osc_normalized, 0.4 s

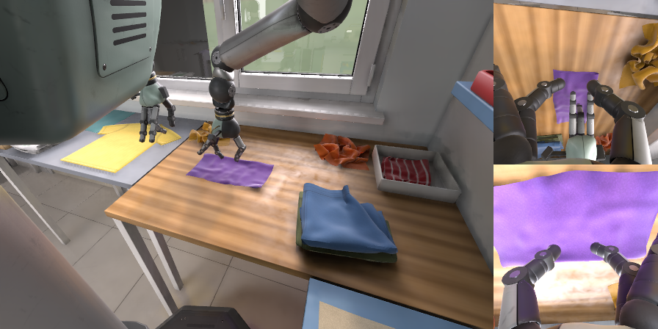R 493 -121 55, 1 2 -100, 29 96 2, 39, tips 0 -29 145, 23 101 131, 0 27 147, -23 103 129. L 522 84 160, 4 -12 -99, 96 -28 8, 28, tips 0 24 145, 23 -98 133, 0 -22 147, -23 -103 129. Base. Camera -160 -244 482, 81 8 -58, 6 -100 -5

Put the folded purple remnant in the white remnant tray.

[0.002, -0.002, -0.036, 0.000, 0.000, 0.000, 0.37, 0.000, 0.000, 0.000, 0.000, 0.000, 0.000, 0.000, 0.000, 0.000, 0.000, 0.000, 0.000, 0.000, 0.000, 0.000, 0.000, 0.000, 0.000, 0.54, 0.000, 0.000, 0.000, 0.000, 0.000, 0.000, 0.000, 0.000, 0.000, 0.000, 0.000, 0.000, 0.000, 0.000, 0.000]
